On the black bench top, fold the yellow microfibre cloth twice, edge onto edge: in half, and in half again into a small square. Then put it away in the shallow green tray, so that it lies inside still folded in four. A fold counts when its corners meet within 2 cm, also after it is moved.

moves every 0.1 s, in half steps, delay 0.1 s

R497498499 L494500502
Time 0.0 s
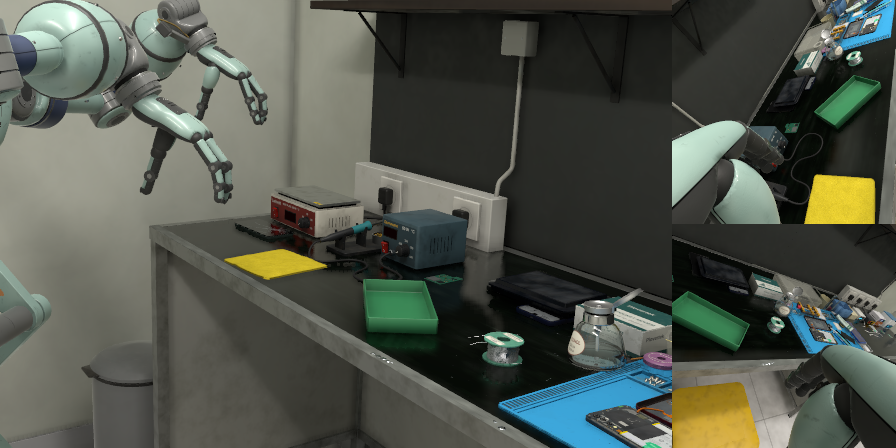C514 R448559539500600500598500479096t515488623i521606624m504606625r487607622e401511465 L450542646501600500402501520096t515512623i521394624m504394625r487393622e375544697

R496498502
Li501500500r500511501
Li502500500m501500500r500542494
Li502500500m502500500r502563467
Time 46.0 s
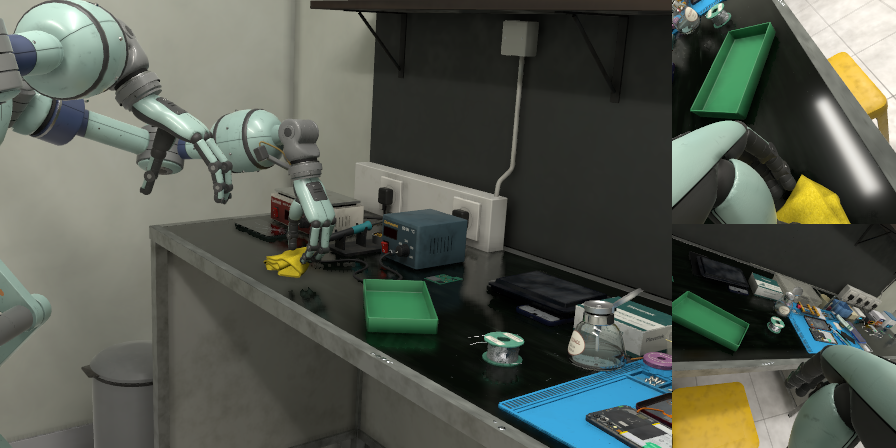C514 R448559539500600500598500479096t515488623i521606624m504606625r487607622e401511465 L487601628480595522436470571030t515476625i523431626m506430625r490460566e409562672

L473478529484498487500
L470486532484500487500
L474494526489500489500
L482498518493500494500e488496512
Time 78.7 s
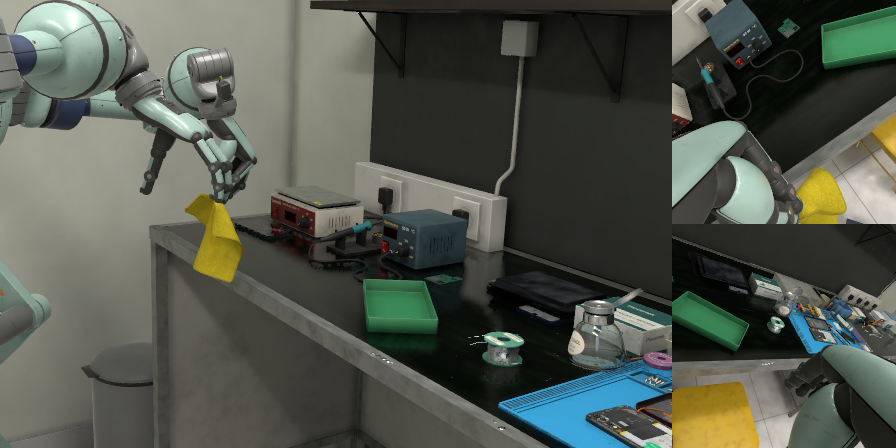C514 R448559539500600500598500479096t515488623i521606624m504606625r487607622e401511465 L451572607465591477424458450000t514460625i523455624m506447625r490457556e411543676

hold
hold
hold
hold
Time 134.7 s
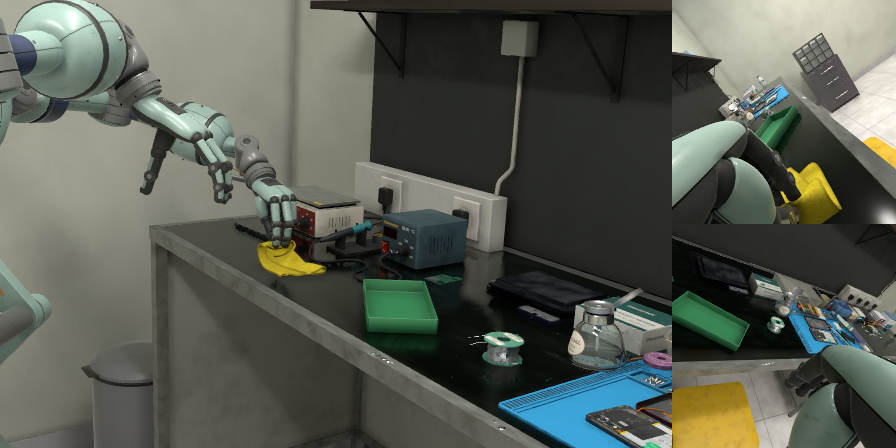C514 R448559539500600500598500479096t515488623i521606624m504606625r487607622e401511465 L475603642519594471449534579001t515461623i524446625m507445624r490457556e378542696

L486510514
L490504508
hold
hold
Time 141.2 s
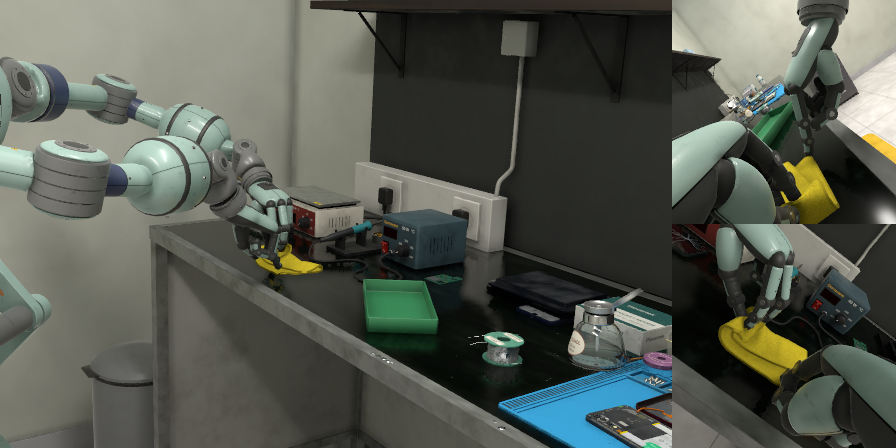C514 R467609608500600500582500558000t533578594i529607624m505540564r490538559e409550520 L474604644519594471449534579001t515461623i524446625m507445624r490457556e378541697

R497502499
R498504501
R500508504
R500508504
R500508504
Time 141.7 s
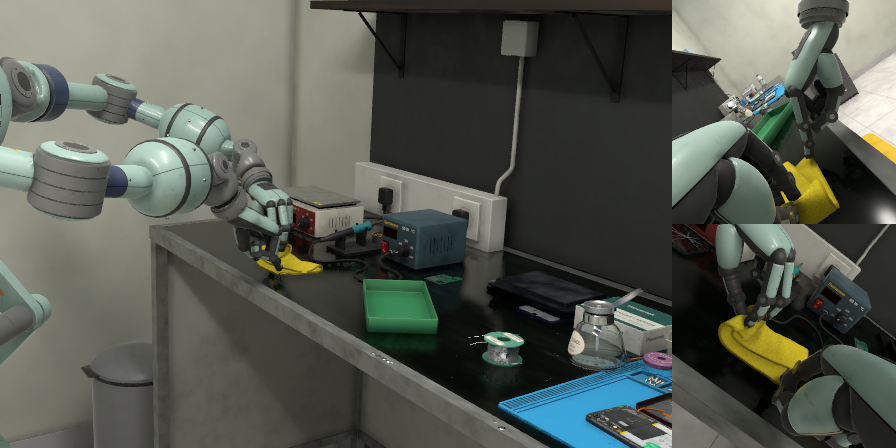C514 R467611609500600500582500558000t533578594i529607624m505540564r490538559e409551521 L474604644519594471448534579001t515461623i524446625m507445624r490457556e378541697

R501506502
hold
hold
hold
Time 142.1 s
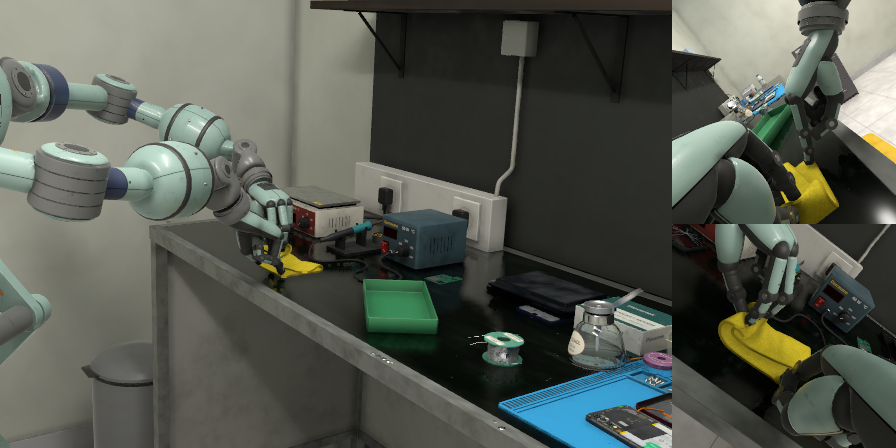C514 R468612609500600500582500558000t533578594i529607624m505540564r490538559e409552522 L474604644519594471449534579001t515461623i524446625m507445624r490457556e378541697

R496502500
R496504500
hold
Ri500504497
R495500498i500505497
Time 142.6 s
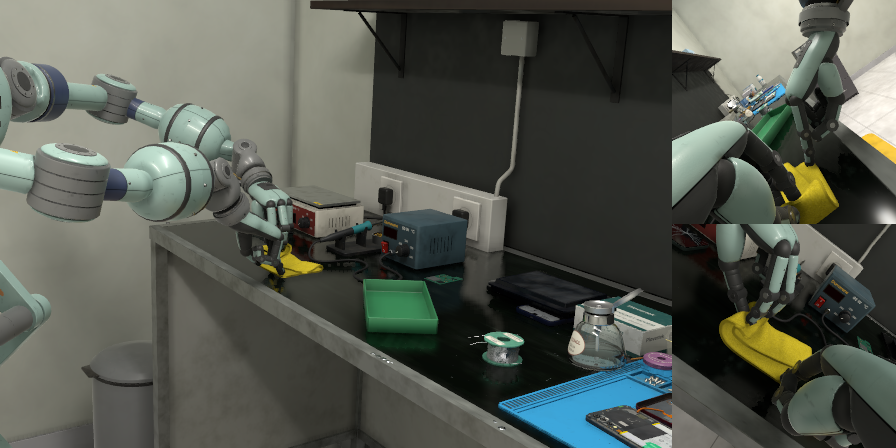C514 R468613609500600501582499558000t533578594i528607624m505540564r490538559e409552522 L474604644519594471449534579001t515461623i524446625m507445624r490457556e378541697

Ri501505496
Ri501505495
R496502500i501505495
R496504500i500501498
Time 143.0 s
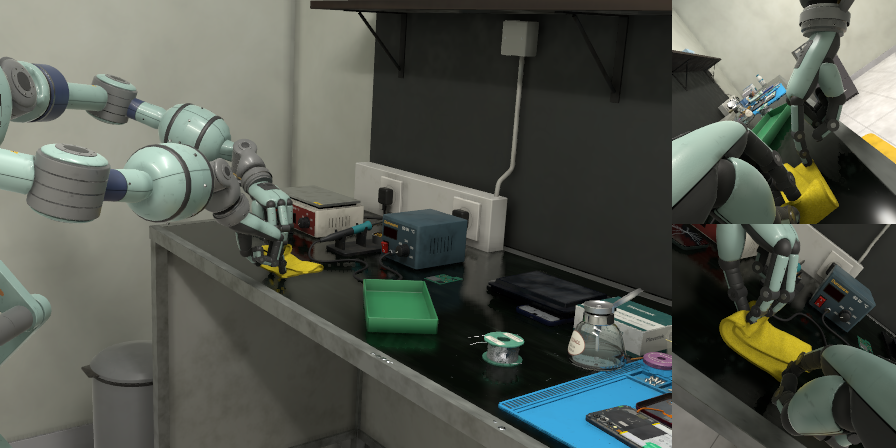C514 R468613609500600501582500558000t533578594i529612619m505540564r490538559e409552522 L474604644519594471449534579001t515461623i524446625m507445624r490457556e378541697

Ri500497502
hold
Ri499496503
hold
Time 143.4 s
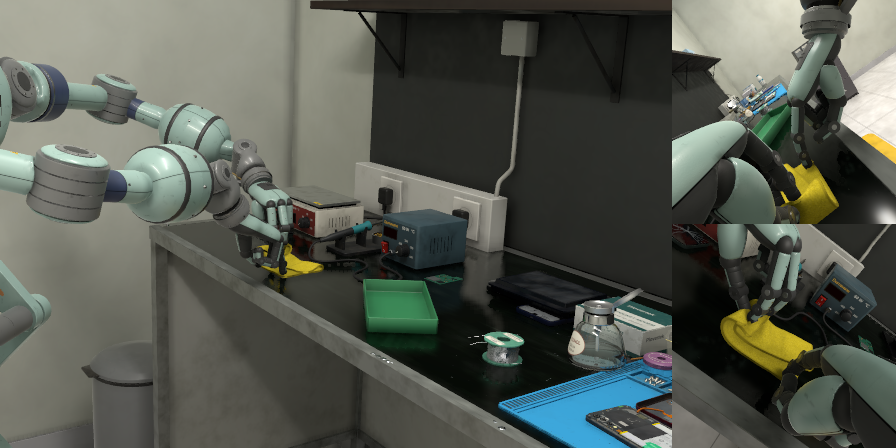C514 R468613609500600501582499558000t533578594i529611621m505540564r490538559e408552522 L474604644519594471449534579001t515461623i524446625m507445624r490457556e378541697

hold
R496504500
R495506498
hold
Ri500497502
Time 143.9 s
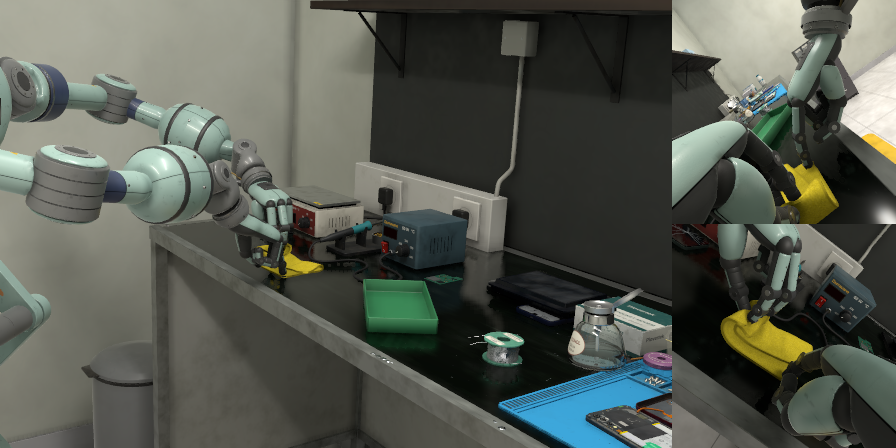C514 R468614609501600501582499558000t533578594i529611621m505540564r490538559e408553522 L474604644519594471449534579001t515461623i524446625m507445624r490457556e378541697

Ri500496502
hold
Ri500496501
L493500505
Ri500495501 L490500506
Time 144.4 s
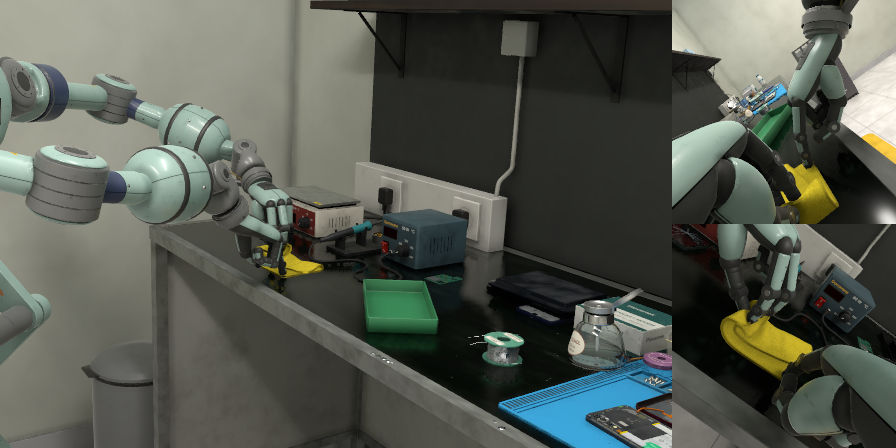C514 R468613609501600501582498558000t533578594i529611621m505540564r490538559e408553522 L474604644519594471449534579001t515461623i524446625m507445624r490457556e378541697

L487500510
L486500512
L486500512
Ri499495502 L489500509
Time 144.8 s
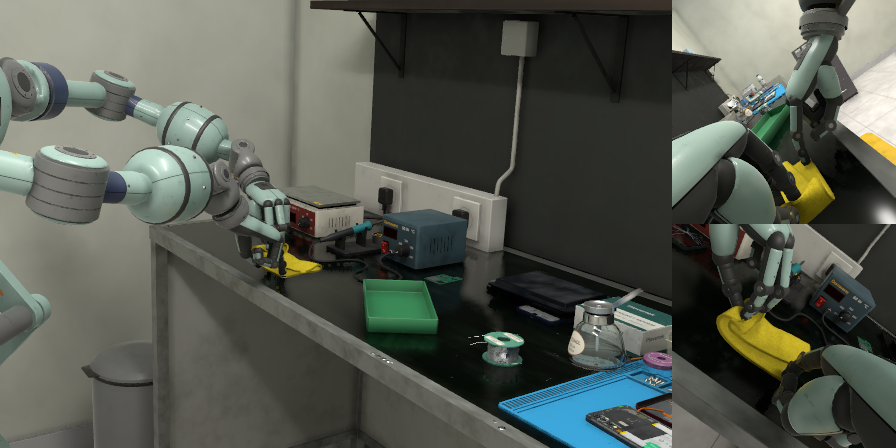C514 R468614609501600501582498558000t533578594i529610621m505540564r490538559e408553522 L472605646519594471449534579001t515461623i524446625m507445624r490457556e377539697

L492500506
hold
hold
L493500505
Ri499495502 L490502508503500501500
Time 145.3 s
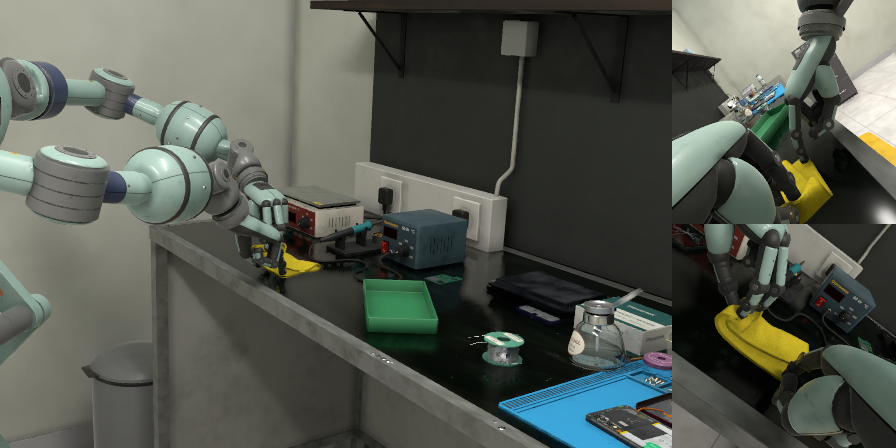C514 R468614609501600501582498558000t533578594i529610621m505540564r490538559e408553522 L471605646519594471448534579001t515461623i524446625m507445624r490457556e376539697

L488502512
L486502512503500501500
L485502511503500501500
L486502508503500501500
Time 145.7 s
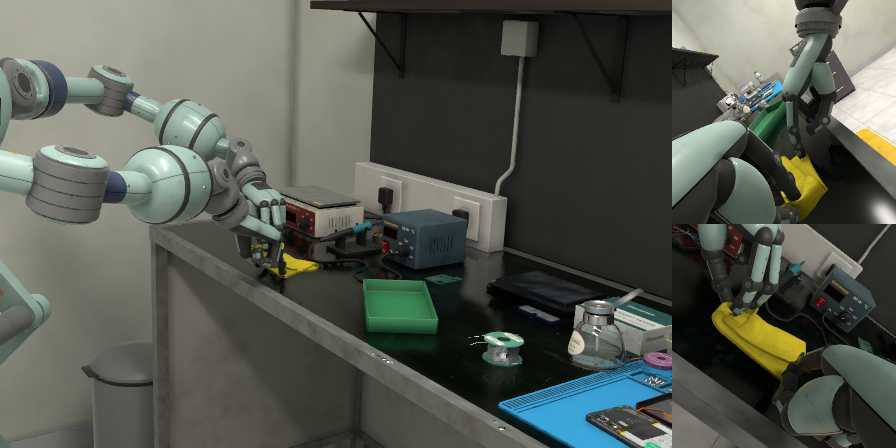C514 R468613609501600502582498558000t533578594i529610621m505540564r490538559e408553522 L470605648518595473448532579001t515461623i524446625m507445624r490457556e376537698

L490502506
Ri499494502
hold
hold
hold
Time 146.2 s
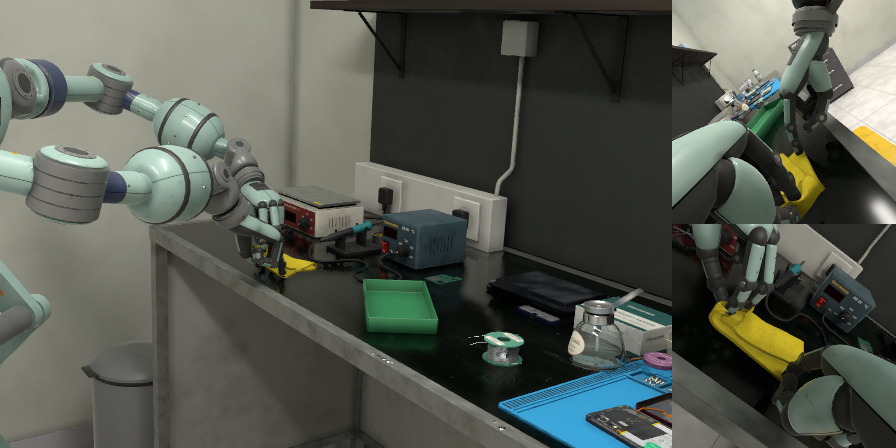C514 R468613609501600502582498558000t533578594i529610621m505540564r490538559e408553522 L469606649517595474448531579001t515461623i524446625m507445624r490457556e375536698

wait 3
L494498502500500500500
hold
hold
Ri500495502
hold
hold
Lt501493498i499503499m499502499r500501501
L494498502t500504500i499494500m500493500r500502505
Lt500514501i500485500m500486501r500503507
Lt500516501i500484500m500485501r500501505
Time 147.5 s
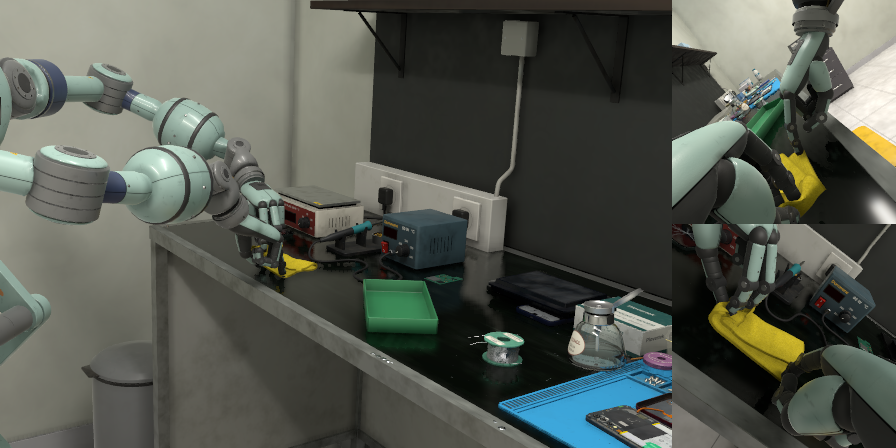C514 R468613609501600502582498558000t533578594i529610621m505540564r490538559e408553522 L469606649517595474448531579012t515466623i524440625m506438624r490459560e375536698

Ri499495502 Lr500501506
hold
Lm500499500
hold
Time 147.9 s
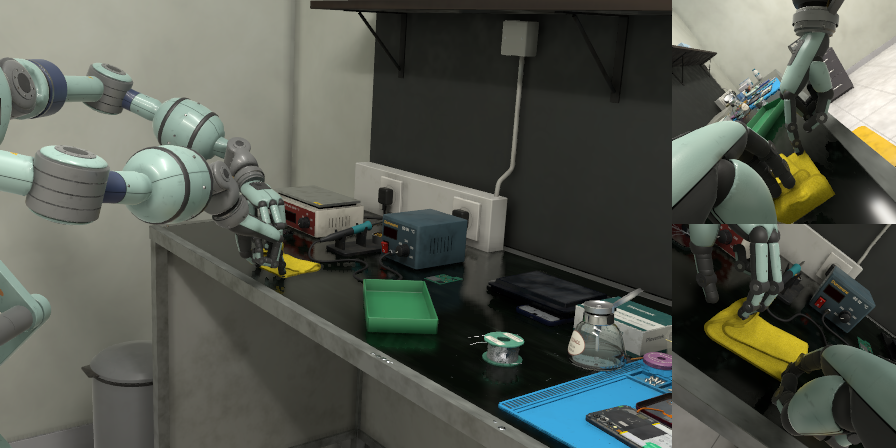C514 R468613609501600502582498558000t533578594i529610622m505540564r490538559e408553522 L469606649517595474448531579034t515478624i524429625m506428625r490460566e375536698

hold
L494498502
hold
Ri499495501 L494496502
R497500497 L494494502501500502500
R495494498 L494490502503498503500
R495482498 L493480503506494504500
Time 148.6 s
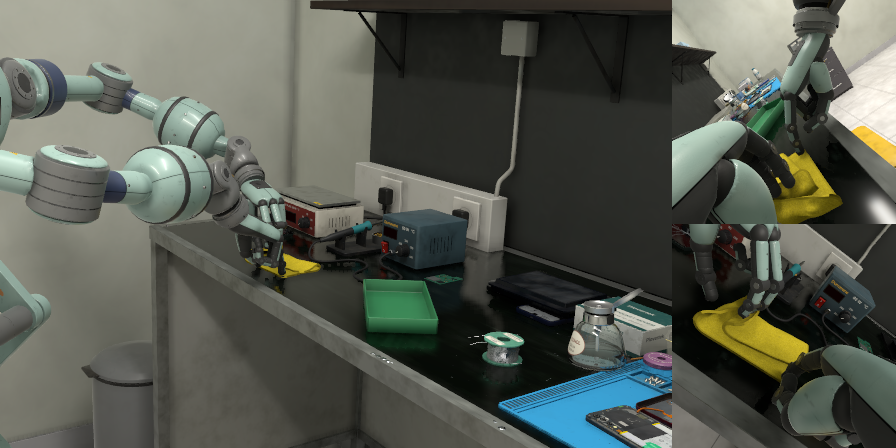C514 R468613609501600501582499558000t533578594i528607622m505540564r490538559e409552522 L469605649516596475447529579034t515478624i524429625m506428625r490460566e375535698

R495468498i500498501 L492472506511492506500
R489456489i501502500 L489470505512486508500
R481452475i501504499 L490472502510480509500
R470450458 L490476498510472509500
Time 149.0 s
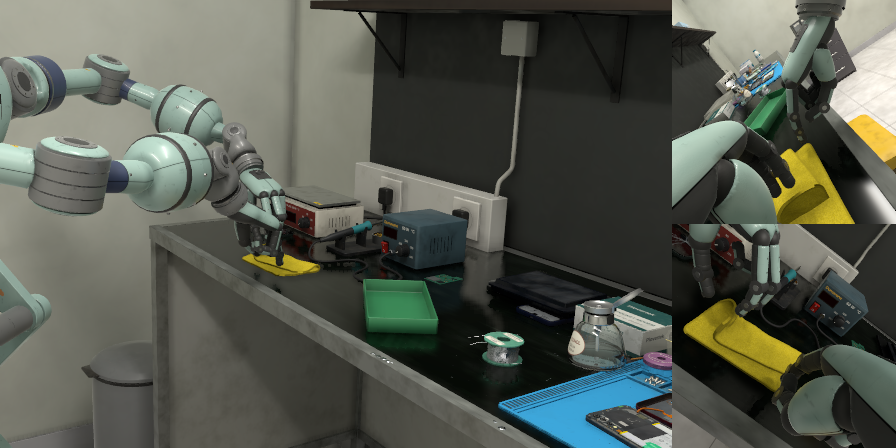C514 R466605607500600501582499557000t533578594i529608622m505540564r490538559e410548518 L468599650512598484437520575034t515478624i524429625m506428625r490460566e373530699

R460450441i500502499 L493480494508468510500
R454450430 L492484492508464508500
R452450425498500501500e503486412 L492484492508462508500
R456456419498504501500e497490415 L492484490508462508500
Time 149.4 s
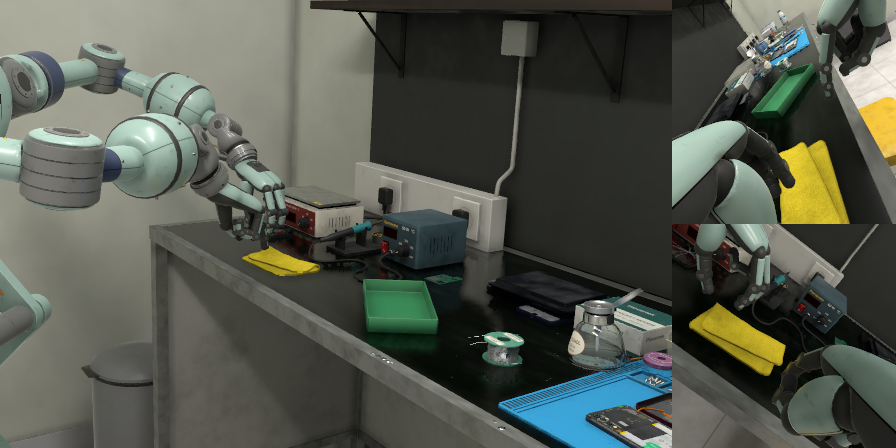C514 R458595593501600501582499557000t533578594i529609621m505540564r490538559e412543500 L467596648509599493420511558034t515478624i524429625m506428625r490460566e371525699

R463462411498510501500 L494486490505462507500
R471466404499516503500 L495492489504462505500
R477470397499520503500 L494498485502460504500
R479474396500522500500 L493500483501460502500
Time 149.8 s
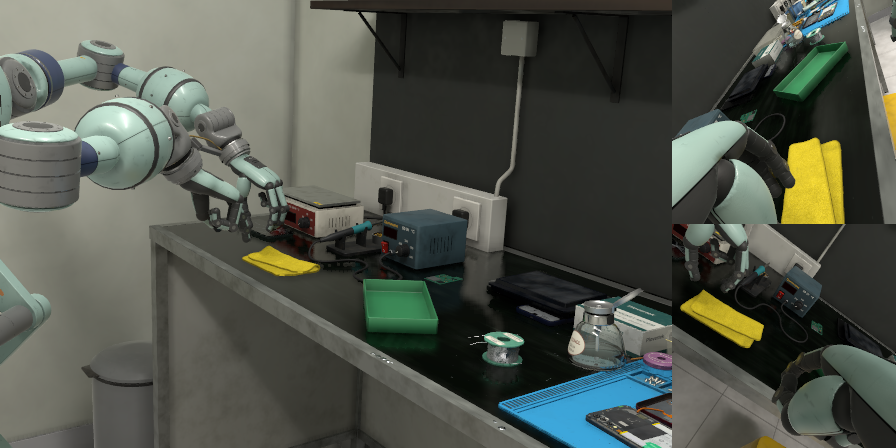C514 R452588573500600500587499549000t533578594i529609621m505540564r490538559e410539481 L466594645505600497406506535034t515478624i524429625m506428625r490460566e372525699

R481474395500524500500 L492500482501460502500
R481474395498524501500 L492500482501460502500
R481472395499522503500 L492500482501460502500
R481474395499522503500 L492502482501460502500
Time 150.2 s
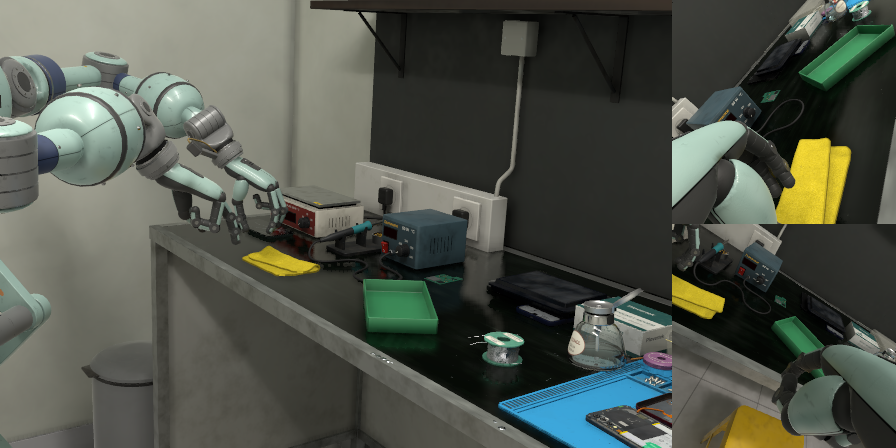C514 R448583551501600501594499533000t533578594i529609621m505540564r490538559e403536463 L466595641504600499400504507034t515478624i524429625m506428625r490460566e375532698

R481474395498522501500 L492502482501462502500
R481474395498522501500 L492502482501462502500e545584477
R481472395500522500500 L491502482501460502500
R480472394500524500500 L492502480501460502500
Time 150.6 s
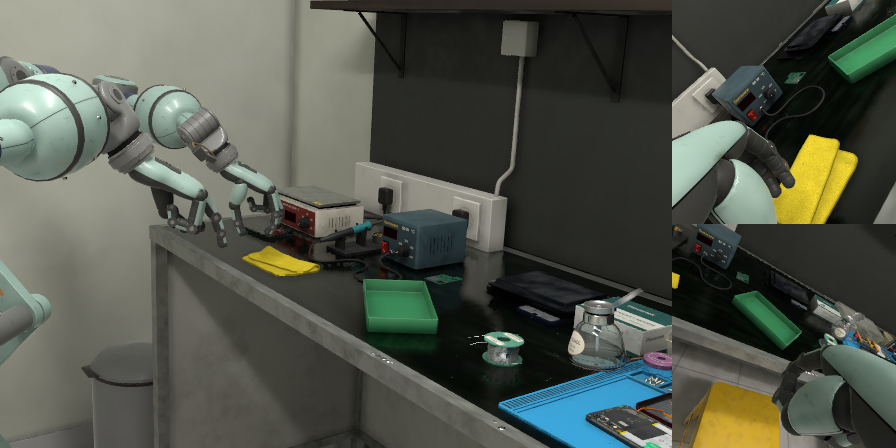C514 R445577529500600500598500518000t533578594i529609621m505540564r490538559e392533446 L465595637503600500402503479034t515478624i524429625m506428625r490460566e381544695

R481472395500524500500 L492502482501462502500
R481472395498522501500 L493502483502464504500
R479474396498522501500 L493502483502464504500
R481474402498522501500 L492502486501472502500
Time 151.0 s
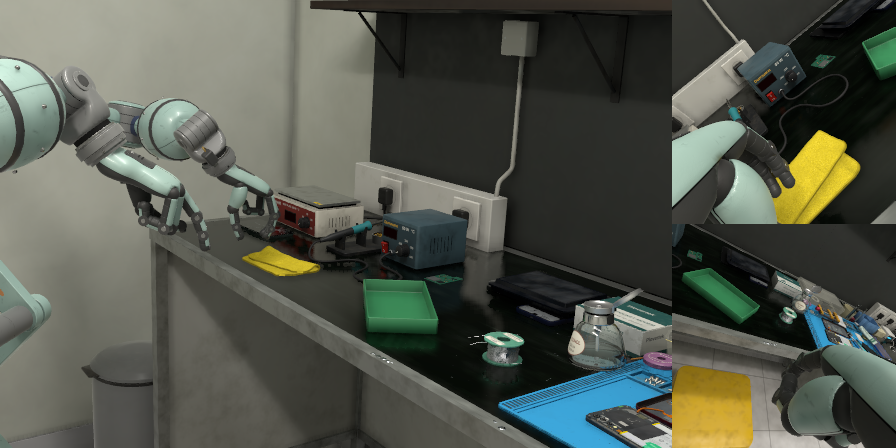C514 R441572507501600500600499501000t533578594i529609621m505540564r490538559e377530433 L464596633501600500412501453034t515478624i524429625m506428625r490460566e390557688

R483474406500520500500 L494502492501480502500
R484480424500516500500
R488486451500510500500 L496498502500496500500
R494492474498506501500
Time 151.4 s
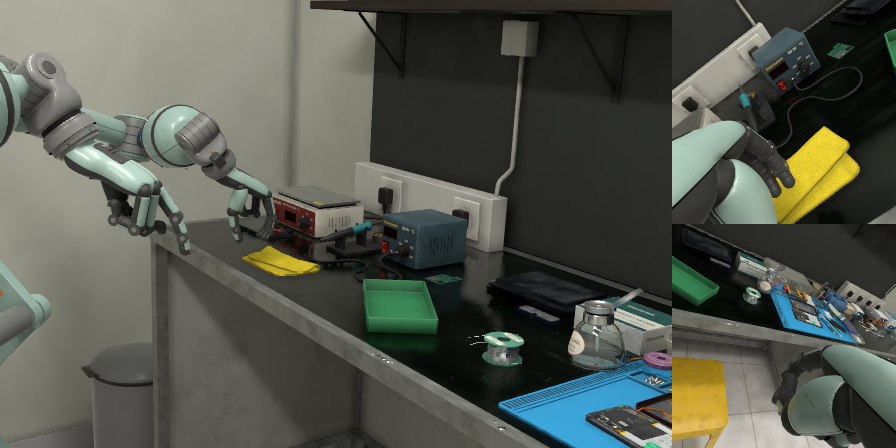C514 R438568491501600500599499489000t533578594i529609621m505540564r490538559e364529426 L463596631500600500416500445034t515478624i524429625m506428625r490460566e392560685

hold
L498500501
hold
hold
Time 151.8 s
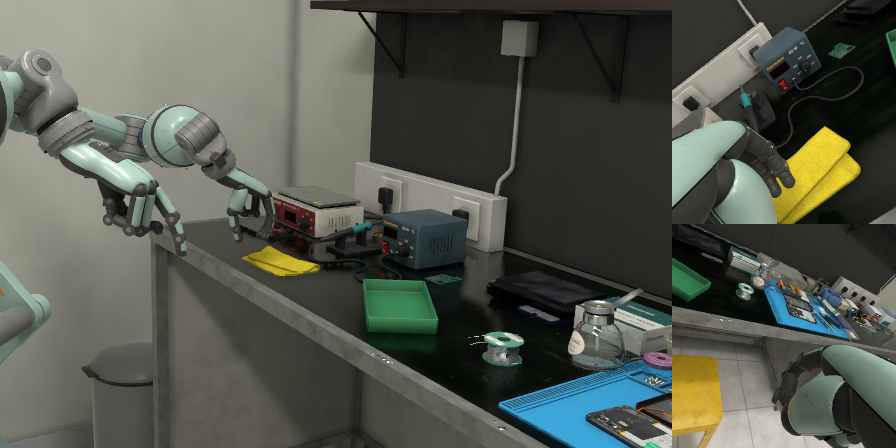C514 R438568489500600500599500488000t533578594i529609621m505540564r490538559e364529425 L463596631500600500416500445034t515478624i524429625m506428625r490460566e392560685

hold
hold
R497498503
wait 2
L501504502501498497500
